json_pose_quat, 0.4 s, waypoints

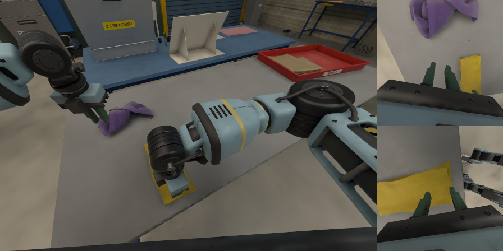R 351 32 43, 0 -1 -100, -91 -41 0, 46. L 526 266 170, 11 0 -99, -1 -100 0, 24. Base. Head -3 48. Camera 202 -4 484, 67 -3 -74, -5 -100 0
{"right": {"position": [0.351, 0.032, 0.043], "rotation": [0.002, 0.839, -0.544, 0.002], "gripper": 0.046}, "left": {"position": [0.526, 0.266, 0.170], "rotation": [0.001, 0.999, -0.004, 0.054], "gripper": 0.024}, "base": [0.000, 0.000, 0.000], "head": [-0.052, 0.840]}

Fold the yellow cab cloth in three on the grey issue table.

{"right": {"position": [0.351, 0.031, 0.016], "rotation": [0.002, 0.840, -0.543, 0.002]}}
